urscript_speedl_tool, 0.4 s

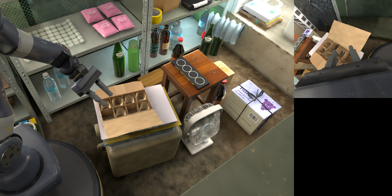R -121 696 519, 70 63 -32, -41 0 -91, 40. Base. Camera 1298, 4 80 60, 100 -5 0

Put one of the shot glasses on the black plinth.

speedl(in_tool([0.000, 0.001, -0.001, 0.00, 0.00, 0.00]), a=5)
rq_move(162)
set_base([0.092, -0.026, -0.059])
